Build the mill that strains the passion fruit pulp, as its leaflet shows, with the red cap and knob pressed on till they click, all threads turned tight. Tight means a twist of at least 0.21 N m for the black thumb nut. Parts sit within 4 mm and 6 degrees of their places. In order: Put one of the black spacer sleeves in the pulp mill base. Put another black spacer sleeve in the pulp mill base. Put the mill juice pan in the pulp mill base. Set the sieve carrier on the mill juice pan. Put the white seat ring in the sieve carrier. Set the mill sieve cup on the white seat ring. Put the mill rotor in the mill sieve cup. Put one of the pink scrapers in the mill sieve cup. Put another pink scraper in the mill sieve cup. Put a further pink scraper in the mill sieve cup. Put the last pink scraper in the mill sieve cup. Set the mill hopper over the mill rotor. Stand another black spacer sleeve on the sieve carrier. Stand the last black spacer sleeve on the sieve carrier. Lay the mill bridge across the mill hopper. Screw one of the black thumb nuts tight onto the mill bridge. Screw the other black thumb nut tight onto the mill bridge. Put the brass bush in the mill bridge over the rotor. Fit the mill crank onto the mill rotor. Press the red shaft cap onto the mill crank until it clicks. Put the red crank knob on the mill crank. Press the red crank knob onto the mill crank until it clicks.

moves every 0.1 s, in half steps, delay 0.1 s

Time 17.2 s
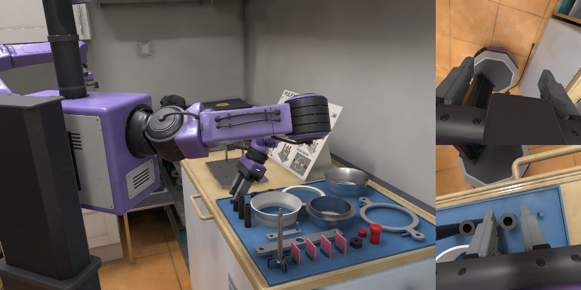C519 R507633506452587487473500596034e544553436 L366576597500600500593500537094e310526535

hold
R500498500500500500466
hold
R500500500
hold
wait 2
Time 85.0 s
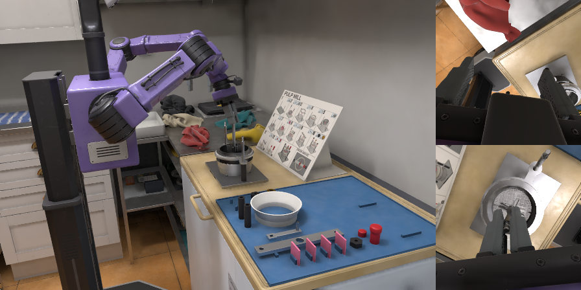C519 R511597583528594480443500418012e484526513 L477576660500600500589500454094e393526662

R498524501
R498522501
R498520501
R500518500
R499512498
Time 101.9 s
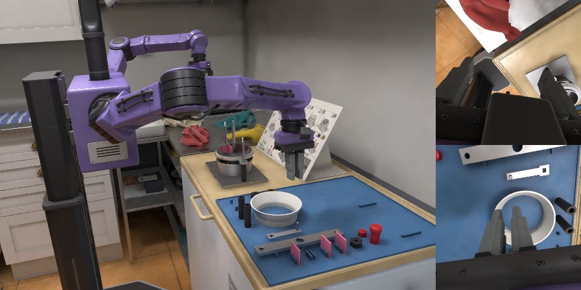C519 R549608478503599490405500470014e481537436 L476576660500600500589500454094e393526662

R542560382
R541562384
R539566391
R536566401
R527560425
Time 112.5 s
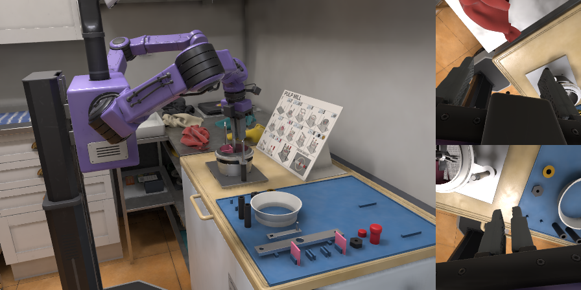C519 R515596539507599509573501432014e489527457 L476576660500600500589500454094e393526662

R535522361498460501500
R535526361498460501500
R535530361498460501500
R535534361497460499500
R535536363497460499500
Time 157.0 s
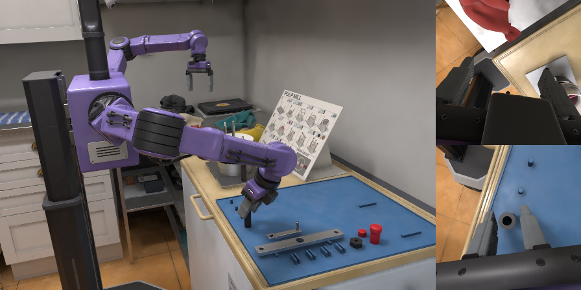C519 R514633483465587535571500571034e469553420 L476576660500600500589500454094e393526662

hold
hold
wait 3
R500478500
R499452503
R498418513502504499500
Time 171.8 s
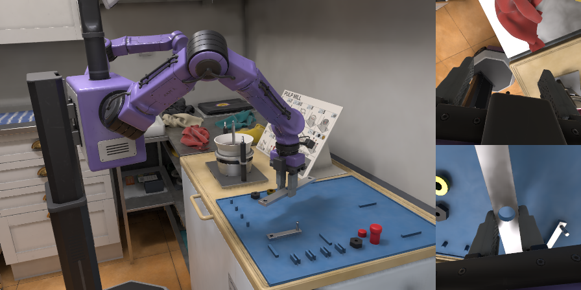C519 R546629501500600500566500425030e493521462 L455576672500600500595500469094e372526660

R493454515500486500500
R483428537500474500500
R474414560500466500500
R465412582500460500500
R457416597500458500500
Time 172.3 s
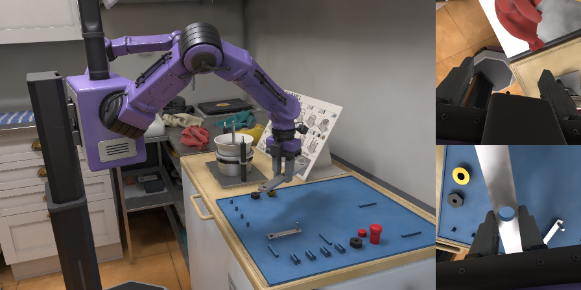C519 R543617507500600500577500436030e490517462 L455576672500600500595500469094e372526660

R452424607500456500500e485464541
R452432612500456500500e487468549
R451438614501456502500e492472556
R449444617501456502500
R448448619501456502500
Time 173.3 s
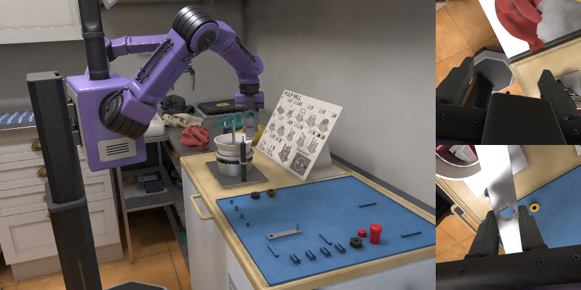C519 R522593555500600499600500495030e486507484 L455576672500600500595500469094e372526660

R447472622503458501500e498506585
R451480614502460499500
R460494592502468499500
R470504567502476499500
R485508537
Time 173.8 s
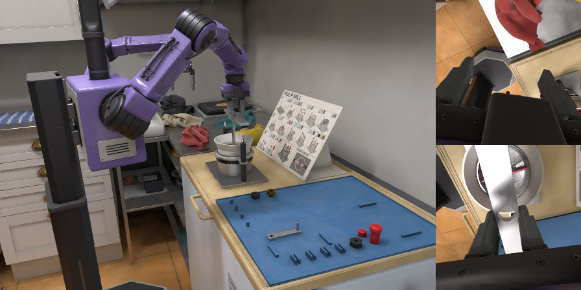C519 R512589578500600499597500523030e485508502 L455576672500600500595500469094e372526660

R495506516
R499500504
hold
hold
R500498500500498500500
hold
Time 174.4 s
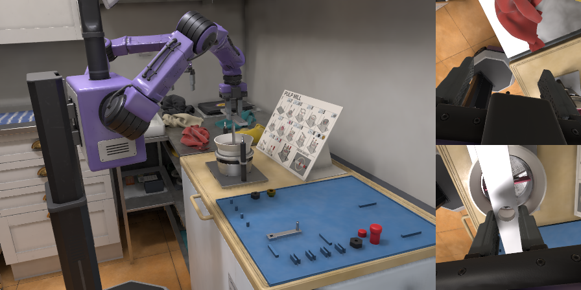C519 R511590581500600500596500526030e485509505 L455576672500600500595500469094e372526660

hold
hold
R499518498
R498536501
R498550501
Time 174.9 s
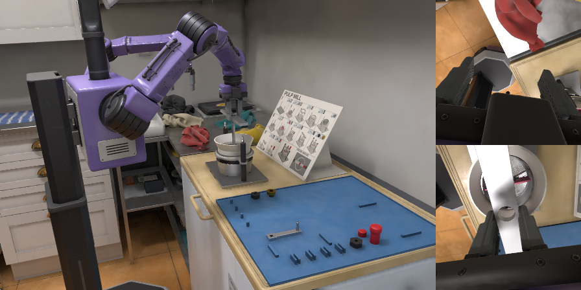C519 R511591581500600500596500527030e486509505 L455576672500600500595500469094e372526660

R501550502
R500540500
R499530498
R499526498e503506508
R499528498
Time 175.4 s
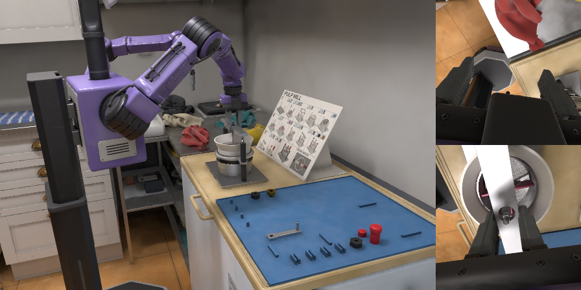C519 R511600581500600500596500527030e488513507 L455576672500600500595500469094e372526660

R498530501
R500526500
R500522500
R500518500
hold
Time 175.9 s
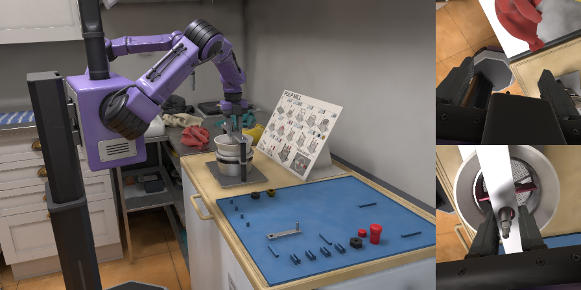C519 R511606581500600500596500527030e489514509 L455576672500600500595500469094e372526660

R500506500
hold
hold
R500502500500502500512
hold
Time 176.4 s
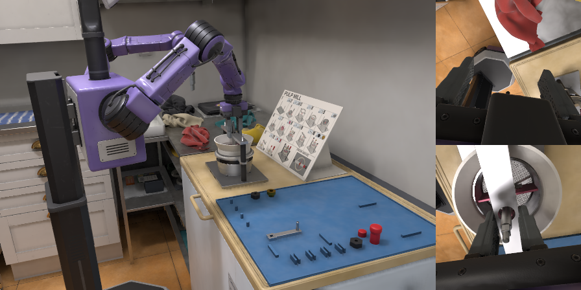C519 R511607581500600500596500527030e490515509 L455576672500600500595500469094e372526660

hold
hold
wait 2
R499478498500498500500
R501458491500496500500
R507442470500492500500
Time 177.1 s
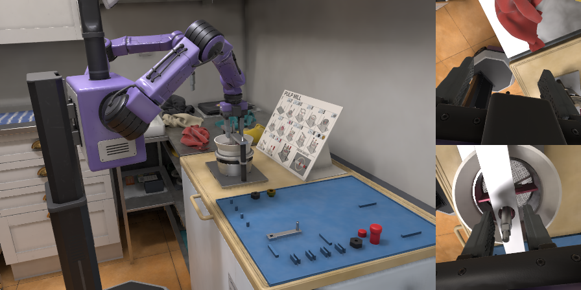C519 R511606581500600500596500527042e490515509 L455576672500600500595500469094e372526660

R512442443498486501500
R522454410498480501500e493470418
R530468384498476501500e493474399
R533490368500474500500e495484387
R533508362500474500500e496496385
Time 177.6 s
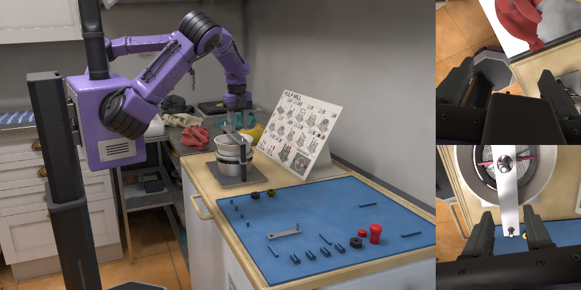C519 R515596566500600500592500538042e488509495 L455576672500600500595500469094e372526660

R532530364498474501500e501508392
R530548371498474501500e503516404
R527570381498474501500
R526586392498474501500
R521604408498474501500
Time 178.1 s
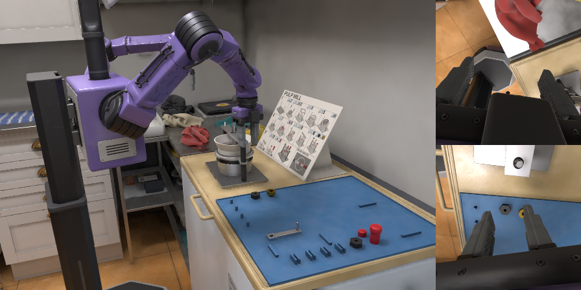C519 R521604539500600501584500555042e488511473 L455576672500600500595500469094e372526660

R518618424498474501500
R511626445498474501500
R508624461499476498500e537546510
R503604478499482498500
R502578489499486498500
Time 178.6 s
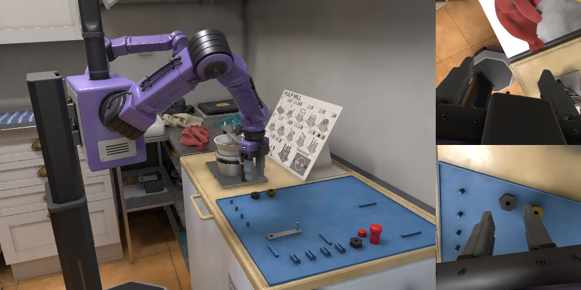C519 R525629526500600500572501569042e495521467 L455576672500600500595500469094e372526660

R501544496500492500500
hold
hold
hold
R498516501
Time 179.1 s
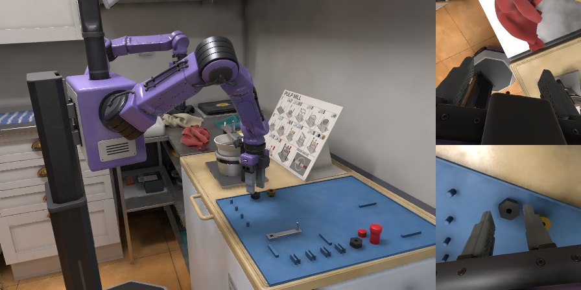C519 R525636525500600500569500573042e498525469 L455576672500600500595500469094e372526660

R499530503
R501542502
R501540502502500499500
R500526500
R500512500
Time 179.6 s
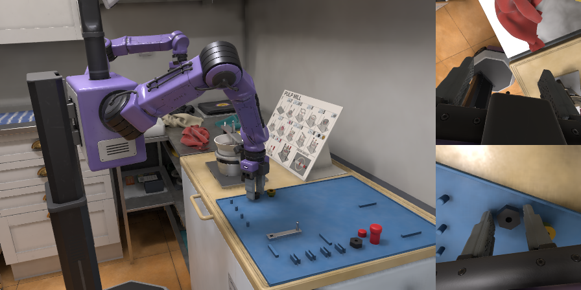C519 R525643526500600500569500573042e501528472 L455576672500600500595500469094e372526660

hold
hold
hold
R500500500500498500460
R500500500500498500460
R500500500500500500464
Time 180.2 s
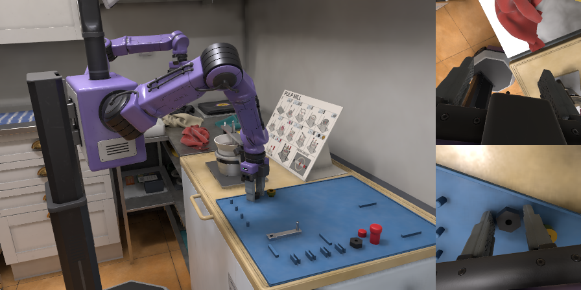C519 R525644525500600500569500573037e501529472 L455576672500600500595500469094e372526660

hold
hold
hold
R498478501500496500500
R499452503500490500500
R498416507500478500500
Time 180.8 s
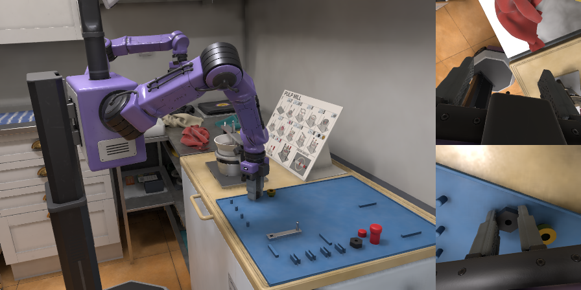C519 R525642526500600500568500574029e501528471 L455576672500600500595500469094e372526660

R498390513500466500500
R496374525500458500500e459448480
R494368538498454501500
R493372553498452501500
R492376568498450501500
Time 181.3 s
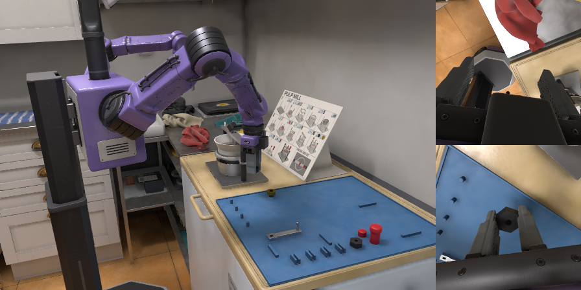C519 R524619530501600501547499588029e493519466 L455576672500600500595500469094e372526660

R491386584498450501500
R488398595501450502500
R486418602501454502500
R488440601501458502500e500486574
R489472584500466500500
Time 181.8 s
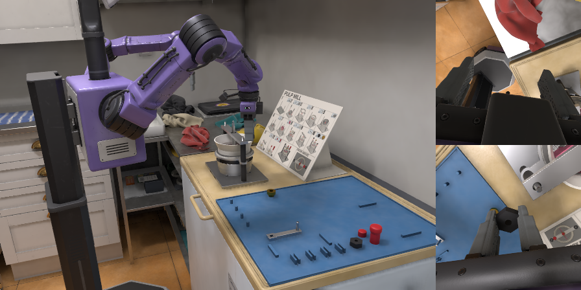C519 R522597548500600500514500599029e491513474 L455576672500600500595500469094e372526660

R494496561502474499500
R495508534
hold
hold
hold
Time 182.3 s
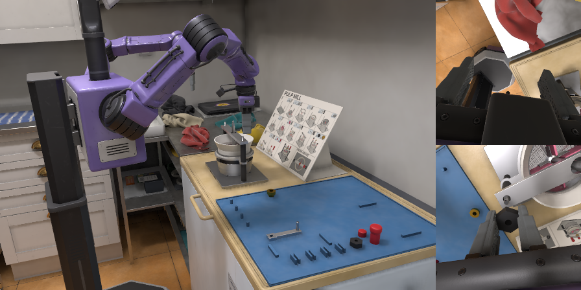C519 R521596558500600501499499600029e491512484 L455576672500600500595500469094e372526660

hold
hold
hold
R487504500498498501500
R477508500
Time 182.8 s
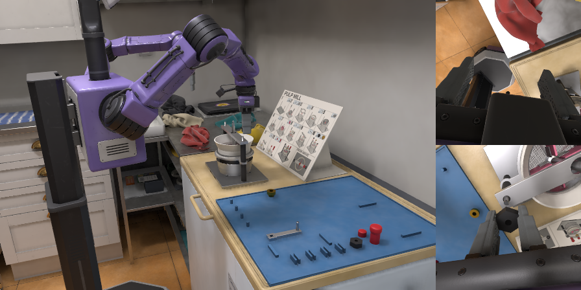C519 R521596558500600501499499600029e491512484 L455576672500600500595500469094e372526660

R475514500
R484516501
R494520500
R497522499
R500522500
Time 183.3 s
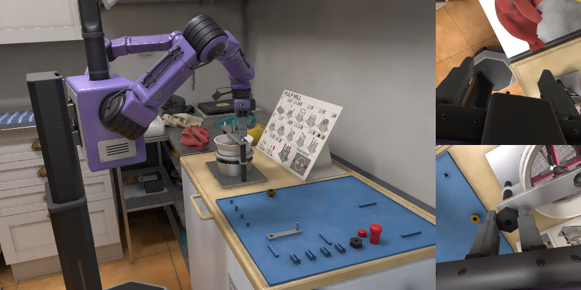C519 R517599558500600500498500600029e492513485 L455576672500600500595500469094e372526660

R500520500
hold
hold
hold
R498504501500546500500
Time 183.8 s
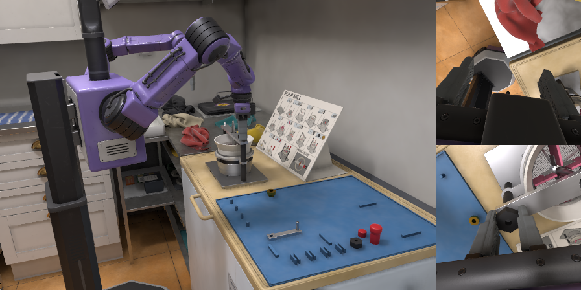C519 R517602558500600500498500600029e493514485 L455576672500600500595500469094e372526660

R498504501500594500500e490486514
R498504501498630501500
R498504501498642501500
R498504501500646500500e481480519
R498504501500646500500
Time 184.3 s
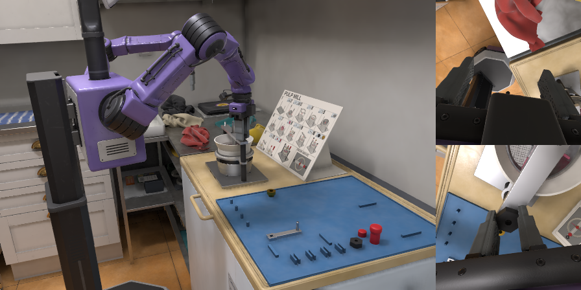C519 R517602558500600500572500570029e490511488 L455576672500600500595500469094e372526660

R498504501500646500500e476478523
R498504501501646502500
R498504501501646502500e472478529
R498504501498646501500
R498504501498646501500
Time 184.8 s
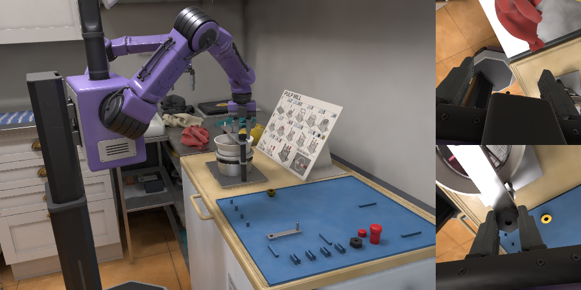C519 R517602558500600500599500483029e486507491 L455576672500600500595500469094e372526660

R498504501500646500500e467478534
R498504501500646500500
R498504501500646500500e480488522
R498504501501646502500e491496511
R498504501501646502500e501500502
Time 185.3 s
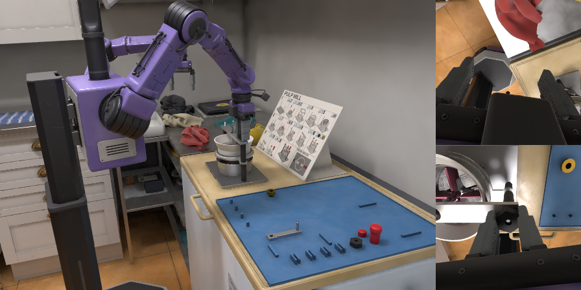C519 R517602558500600500535500406029e480503498 L455576672500600500595500469094e372526660

R498504501500648500500e501500502
R498504501500648500500e501500504
R498504501501646502500e499500504
R498504501500646500500e499500504
R498504501500646500500e504504499
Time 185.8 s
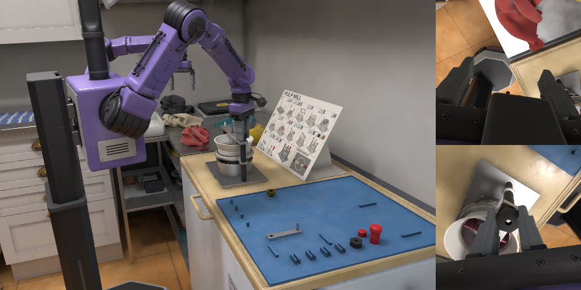C519 R517602558500600500436500423029e479502498 L455576672500600500595500469094e372526660

R498504501500646500500e506504498
R498504501500646500500
R498504501500646500500
R498504501500646500500
R498504501500638500500
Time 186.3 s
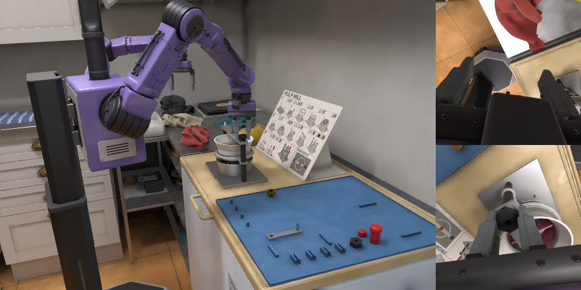C519 R517602558500600500404500527029e477501501 L455576672500600500595500469094e372526660

R498504501500600500500
R498504501500556500500
hold
hold
hold
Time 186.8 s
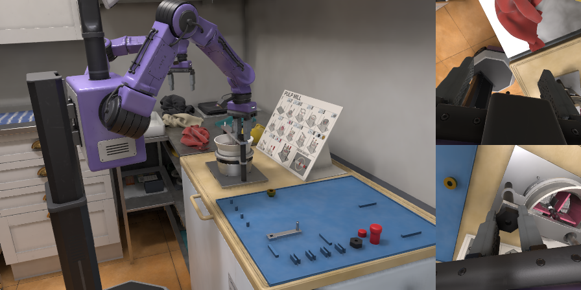C519 R517602558500600500425500566029e473500505 L455576672500600500595500469094e372526660

hold
R498504501500496500512
R498504501500486500500
R500502500500448500500
R502498499500408500500
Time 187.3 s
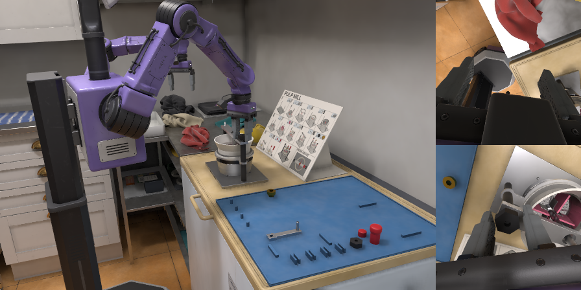C519 R517603558500600500422500562041e473500505 L455576672500600500595500469094e372526660

R502498499500378500500
R502498499500366500500
R500500500500364500500
R500500500500362500500
R500500500500362500500e531520468
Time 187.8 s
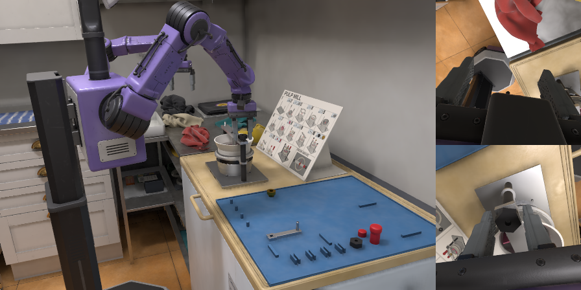C519 R517602558500600500402500480041e481503497 L455576672500600500595500469094e372526660

R500500500500362500500
R500500500500364500500
R500500500500362500500
R500500500501362502500e524522477
R500500500501362502500
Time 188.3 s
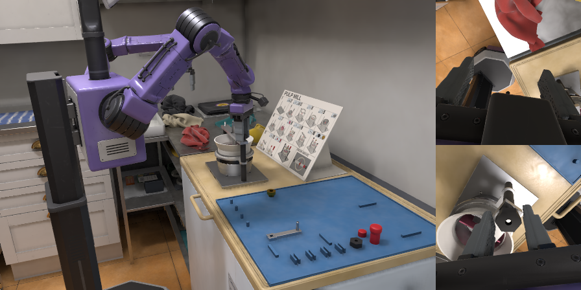C519 R517602558500600500474500404041e488509489 L455576672500600500595500469094e372526660

R500498500500362500500
R500498500502362499500
R500500500502362499500
R500500500500362500500e514518487
R500500500500362500500
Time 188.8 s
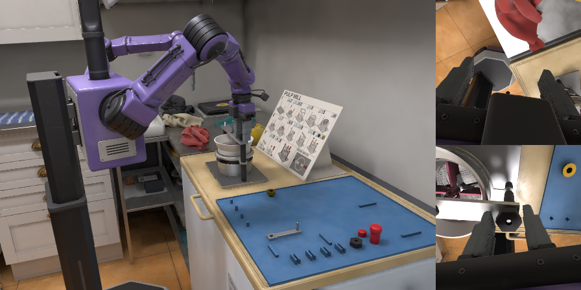C519 R517602558500600500567501426041e492513485 L455576672500600500595500469094e372526660

R500500500500362500500
R500500500500362500500
R499500498500362500500e510512492
R500500500501362502500
R500500500501362502500
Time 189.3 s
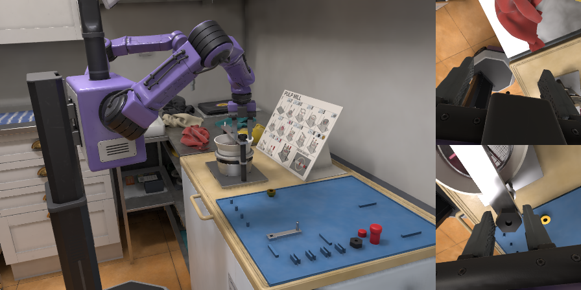C519 R517602558500600500600500506041e494516484 L455576672500600500595500469094e372526660

R500498500501364502500
R500498500500362500500
R499500498500362500500
R500500500500368500500e503506497
R500500500500406500500
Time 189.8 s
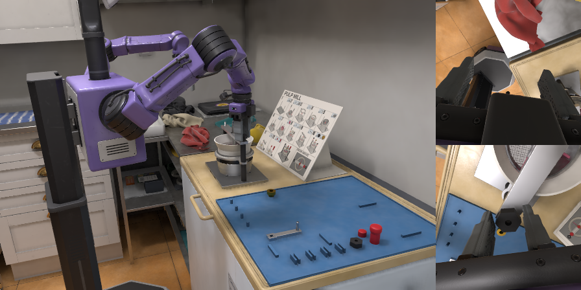C519 R517602558499600500549501587041e497519482 L455576672500600500595500469094e372526660

hold
hold
hold
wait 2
R500500500500504500460
R500500500500514500500
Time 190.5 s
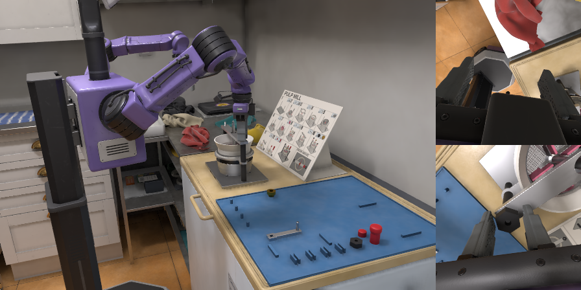C519 R517602558500600499520501598041e497519482 L455576672500600500595500469094e372526660

R500500500500552500500
R500500500500594500500
R500500500500626500500
R500500500500640500500e491486505
R500500500500644500500
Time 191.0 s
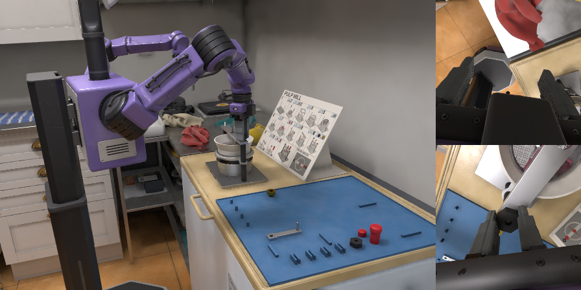C519 R517602558499600499559501581029e496519482 L455576672500600500595500469094e372526660

R500500500500644500500
R500500500500644500500
R500500500500644500500
R498500501500644500500e485482512
R498500501498644501500
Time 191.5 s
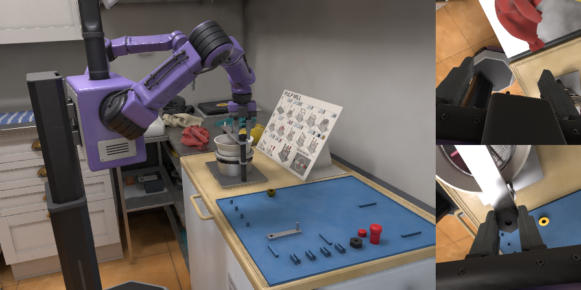C519 R517602558499600500598501480029e494515484 L455576672500600500595500469094e372526660

R498500501498644501500
R498500501498644501500
R498500501498644501500e482478517
R498500501498644501500
R498500501498644501500
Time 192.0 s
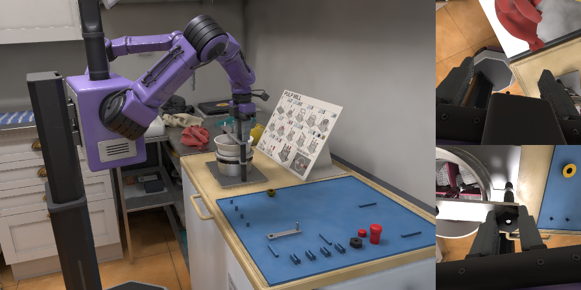C519 R517602558500600501542501409029e491512486 L455576672500600500595500469094e372526660

R498500501498644501500e476476523
R498500501498644501500
R498500501498642501500
R498500501498642501500e470476529
R498500501498644501500
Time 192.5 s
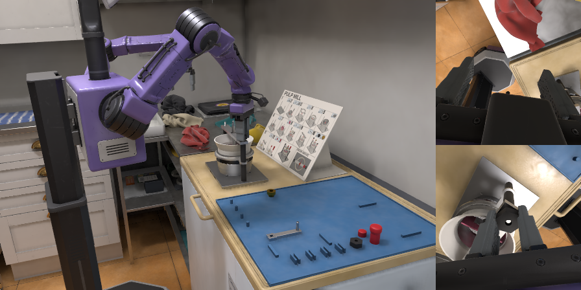C519 R517602558500600500443501418029e487507491 L455576672500600500595500469094e372526660

R498500501498644501500
R498500501500644500500
R498500501501644502500e463480540
R499500503501636502500
R499500503500598500500
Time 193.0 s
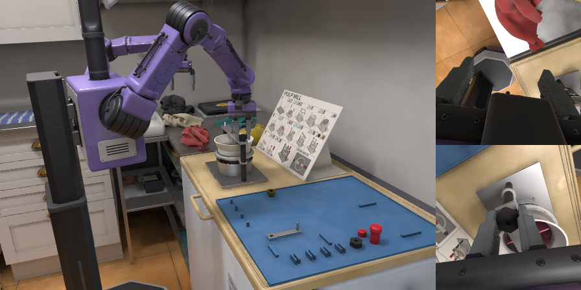C519 R517602558501600500400501508029e480503497 L455576672500600500595500469094e372526660

hold
hold
R501500502501504502500
hold
hold
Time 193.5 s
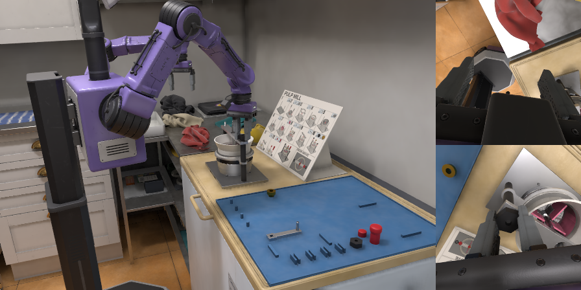C519 R517602558500600500413500549029e476501502 L455576672500600500595500469094e372526660

hold
R499500503500494500512
R499500503500484500500
R500500500501448502500
R500500500501408502500
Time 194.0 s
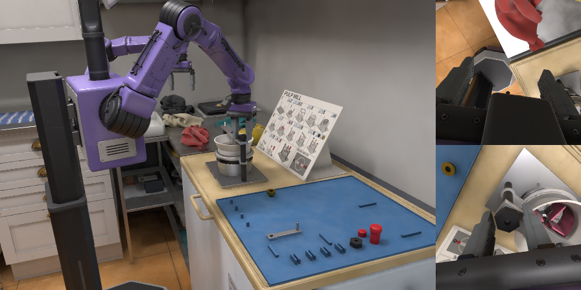C519 R517602558501600500411501545041e476501502 L455576672500600500595500469094e372526660

R501498497501378502500
R502500499500366500500
R500500500500364500500e531520468
R500500500500362500500
R500500500500362500500
